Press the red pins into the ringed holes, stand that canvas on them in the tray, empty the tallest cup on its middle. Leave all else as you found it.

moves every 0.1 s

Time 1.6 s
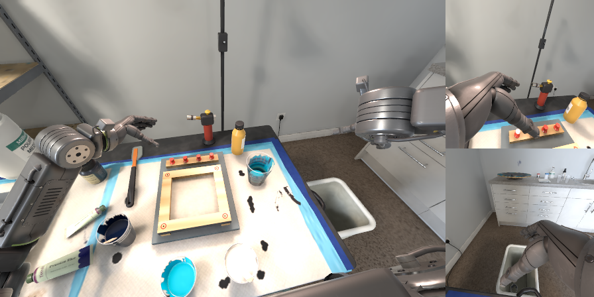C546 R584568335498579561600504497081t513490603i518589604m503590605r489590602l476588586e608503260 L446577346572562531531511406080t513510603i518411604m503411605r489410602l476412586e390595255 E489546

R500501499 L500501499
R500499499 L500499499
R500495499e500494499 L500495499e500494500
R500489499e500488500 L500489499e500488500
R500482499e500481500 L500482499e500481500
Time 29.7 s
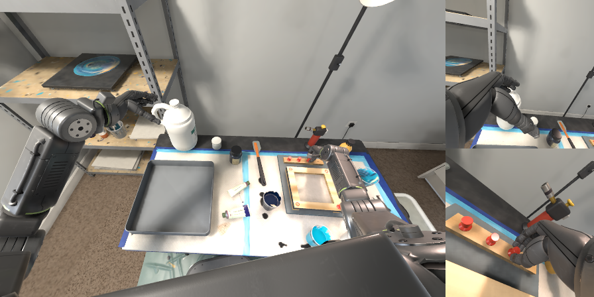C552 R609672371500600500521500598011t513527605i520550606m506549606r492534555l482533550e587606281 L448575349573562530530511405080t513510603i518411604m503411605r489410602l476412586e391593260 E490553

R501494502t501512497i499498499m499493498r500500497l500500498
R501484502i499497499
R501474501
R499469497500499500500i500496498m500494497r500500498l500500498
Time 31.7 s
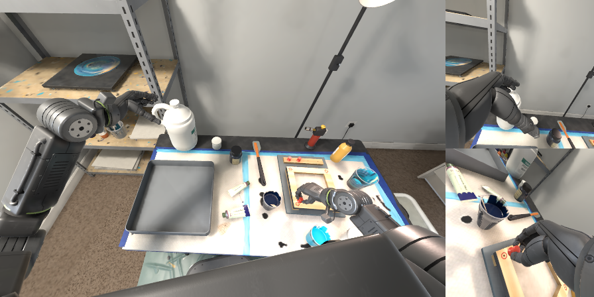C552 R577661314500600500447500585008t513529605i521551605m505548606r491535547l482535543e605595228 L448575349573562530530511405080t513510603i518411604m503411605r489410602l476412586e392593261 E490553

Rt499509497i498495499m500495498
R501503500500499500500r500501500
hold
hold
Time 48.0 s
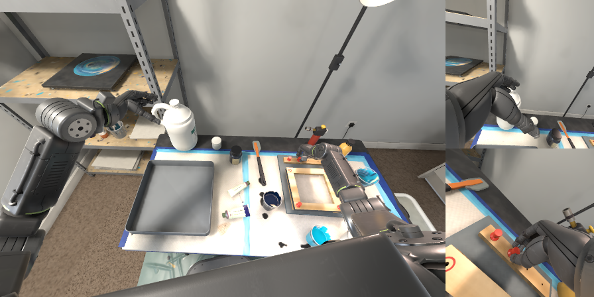C552 R596672372500600499494501600010t513526605i520549606m505549605r492534555l482532550e587606281 L448575349573562530530511405080t513510603i518411604m503411605r489410602l476412586e391593261 E490553

R501484501t501513496i499494497m499495497
R502474501r500500497
R504470499t501513496i498493497m500494497l501500498
R513473491i498492498m500494498r500500498
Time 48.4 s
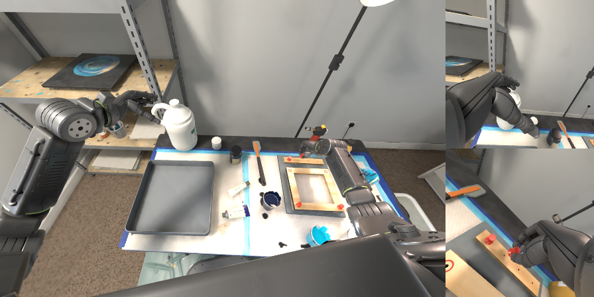C552 R597663372500600500494500600008t512528604i520549605m505548605r492534552l483533547e591605278 L448575349573562530530511405080t513510603i518411604m503411605r489410602l476412586e391593261 E490553

R525480483r500500498l500500498
R538490473
R546498466r500500498l500500498
R549502463
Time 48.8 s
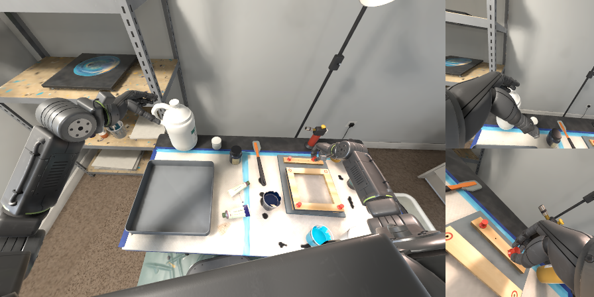C552 R609659363500600500495500600008t512527604i520548606m505548605r492534550l482533545e598603270 L448575349573562530530511405080t513510603i518411604m503411605r489410602l476412586e391593261 E490553

R548504464r500500498l500501498
R539506472
R528508481
R516507490r500501499l500501499
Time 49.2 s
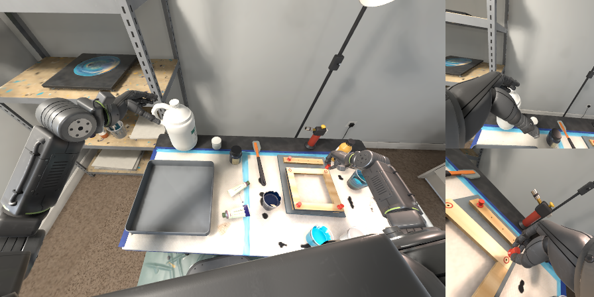C552 R621660354500600500494500600008t512527604i520548606m505548605r492534548l482534544e604600263 L448575349573562530530511405080t513510603i518411604m503411605r489410602l476412586e391593261 E490553

R508506496
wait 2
Rr500501499
hold
R501504502
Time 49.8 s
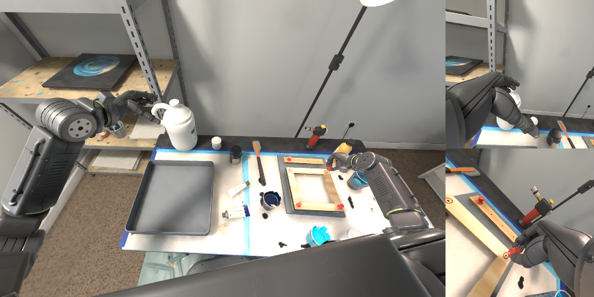C552 R622661353500600500494500600008t512527604i520548606m505548605r492535547l482535543e604599262 L448575349573562530530511405080t513510603i518411604m503411605r489410602l476412586e391593261 E490553

R500508502
R500511502
R500512502
R501511502
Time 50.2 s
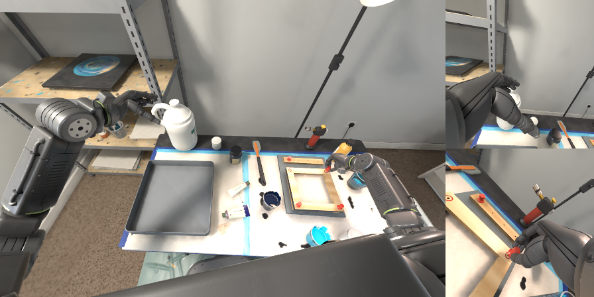C552 R621663353500600499494501600008t512527604i520548606m505548605r492535547l482535543e603600263 L448575349573562530530511405080t513510603i518411604m503411605r489410602l476412586e391593261 E490553

R501511501
R501509501
hold
hold
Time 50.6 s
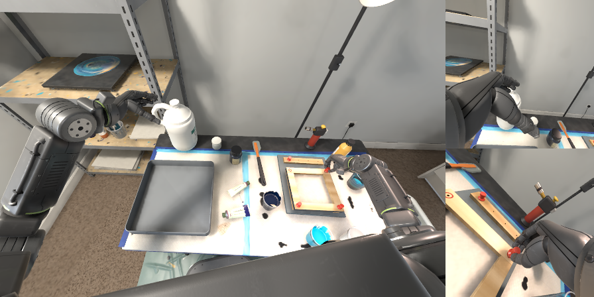C552 R622665353500600500494500600008t512527604i520548606m505548605r492535547l482535543e603601264 L448575349573562530530511405080t513510603i518411604m503411605r489410602l476412586e391593261 E490553

R501505501
hold
hold
R501507501
R502510500
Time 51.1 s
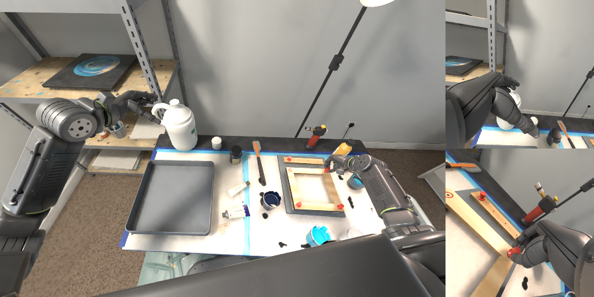C552 R622665353500600500494500600008t512527604i520548606m505548605r492535547l482535543e602601264 L448575349573562530530511405080t513510603i518411604m503411605r489410602l476412586e392593261 E490553

R502513500
R501515500
R501516499
R501516500
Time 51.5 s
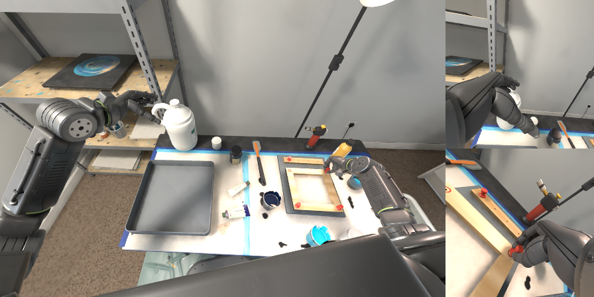C552 R622668353500600500495500600003t511530603i520546605m505546605r492535547l482535543e601602265 L448575349573562530530511405080t513510603i518411604m503411605r489410602l476412586e392593261 E490553

R500514499
R500515499
R500515499t503508498m500495498r499501500
Rt503507498i499495498m500496498
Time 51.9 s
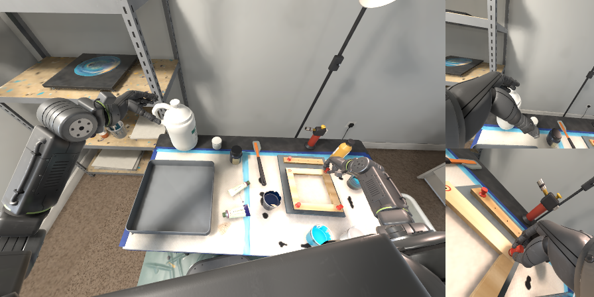C552 R623669353500600501495499600003t510531603i520546605m505547605r491536547l482535543e601602267 L448575350573562530530511405080t513510603i518411604m503411605r489410602l476412586e392593262 E490553

Rt503505499i499497499m500497499r500500501l500500501
hold
Rr500499502l501499502
hold
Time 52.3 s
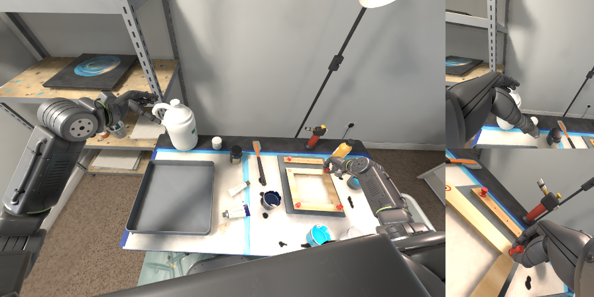C552 R623669354500600501495499600004t511530603i520546605m505547604r492535549l482534544e601602267 L448575350573562530530511405080t513510603i518411604m503411605r489410602l476412586e392593262 E490553

R500513499
R500509500
R500507499
R499504500
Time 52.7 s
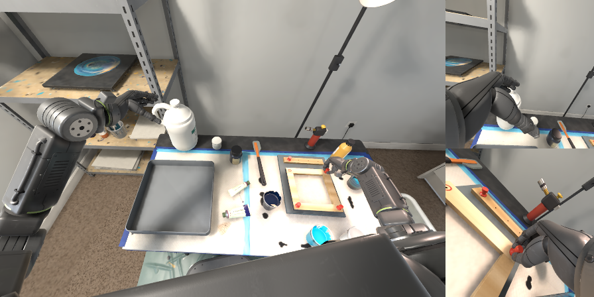C552 R622669353500600500495500600005t511530604i520546605m505547604r491535549l482534545e601602266 L448575350573562530530511405080t513510603i518411604m503411605r489410602l476412586e392593262 E490553

R499503500
hold
R500505499
R500507499
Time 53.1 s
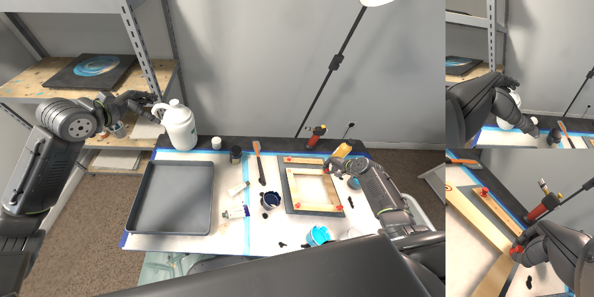C552 R621669352500600500495500600005t511530604i520547605m505547605r491535549l482534545e601602265 L448575349573562530530511405080t513510603i518411604m503411605r489410602l476412586e391593261 E490553

R500510499
R500512498
R500513498
hold
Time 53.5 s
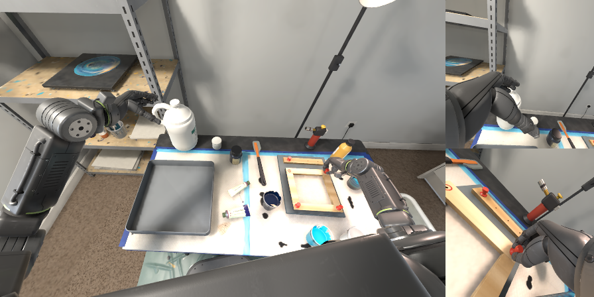C552 R622669353500600501495499600005t511530604i520547605m505547604r491535549l482534545e601602265 L448575349573562530530511405080t513510603i518411604m503411605r489410602l476412586e392593261 E490553

hold
hold
R500510499t501503499i500498499m500498500
R500508499t500501500i500501500m500500501
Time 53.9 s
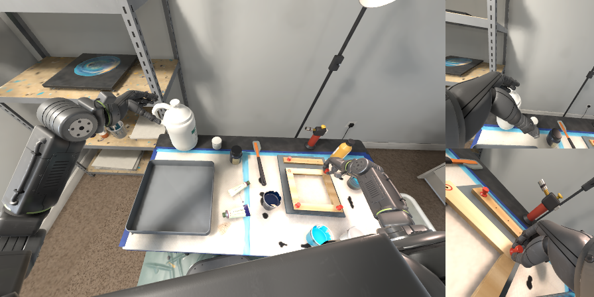C552 R622669353500600501495499600005t512529604i520546605m505547604r491535549l482534545e601602265 L448575349573562530530511405080t513510603i518411604m503411605r489410602l476412586e392593262 E490553

R500506499t500499500m500501500
Rt500498500i500502500m500502500
R500505499t500498500i500503500m500503500
R500502499t500497500i500504500m500504501
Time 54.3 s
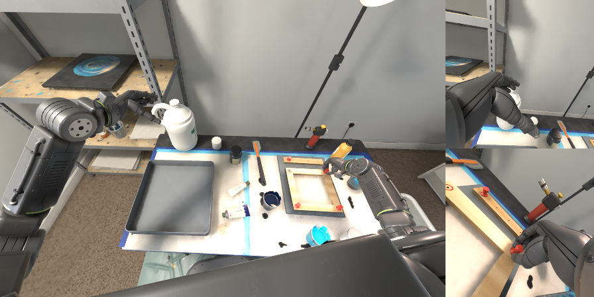C552 R621669352500600500495500600009t511528604i520549605m504549603r491535549l482534545e601602264 L448575349573562530530511405080t513510603i518411604m503411605r489410602l476412586e392593261 E490553

R500495500t501490500i500512500m500511501r500500502l500500501
R500486501t501490500i500514500m501514502r500499504l500500502
R498477503t501494500i500510500m501510501r500499504l500500503
R492474506500501500500i500502501m501503501r500499504
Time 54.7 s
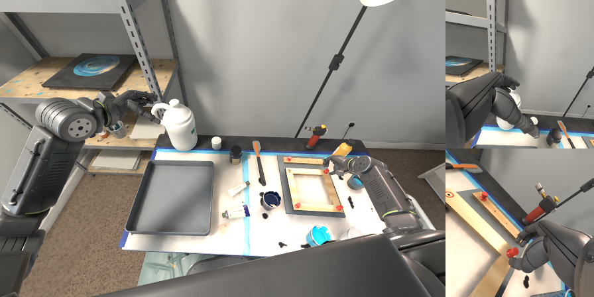C552 R620664352500600500495500600031t512519604i520562605m505562605r492534553l482534547e603601262 L448575349573562530530511405080t513510603i518411604m503411605r489410602l476412586e391593261 E490553

R479482514i500499500m500499500r500500502
R465492522500502500500t500500501i500498500r500500502l500500501
R454501529500502501500r500500501
R449505532500502501500
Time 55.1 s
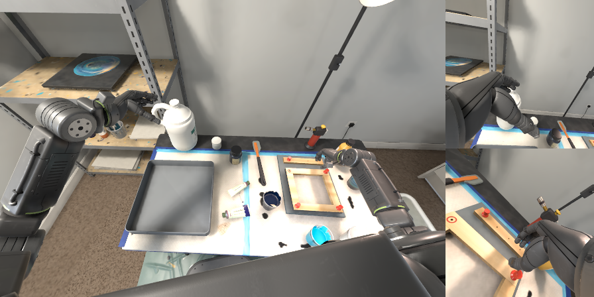C552 R609660358500600499497501600029t512519605i520560605m505561605r492534555l482534549e601602264 L448575349573562530530511405080t513510603i518411604m503411605r489410602l476412586e391593261 E490553

R446506533500502500500
R446506533500502500500l500499501
R447506532500502500500
R452508529501502500500
